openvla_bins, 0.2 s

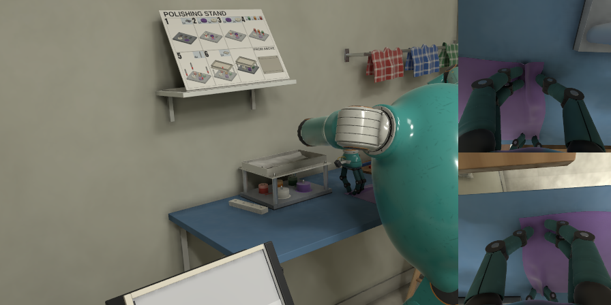R 643 108 1834, 7 97 22, 53 15 -83, 16, tips 0 -10 145, 12 23 147, -12 24 146. L 474 142 1737, 7 97 21, -51 -15 84, 19, tips 0 10 145, 12 -27 147, -12 -25 147. Base. Camera 558, -7 -97 -21

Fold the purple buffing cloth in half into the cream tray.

128 127 128 128 128 128 23 128 130 128 128 130 128 128 128 128 128 128 128 128 128 128 28 128 125 128 128 127 128 128 128 128 128 128 128
